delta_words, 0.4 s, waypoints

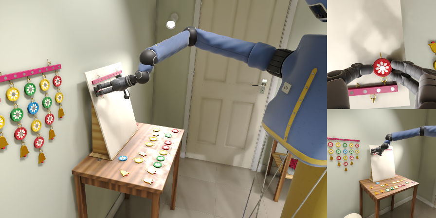R -326 338 1125, -88 42 23, -32 -16 -93, 39, tips 0 -30 159, 15 31 160, -15 31 160. Base. Camera 720, 2 35 94, 100 -6 0

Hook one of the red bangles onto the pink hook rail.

R right 1 down 1 tipleft 2 close 15t500510494i500492498m500492498 B500500500
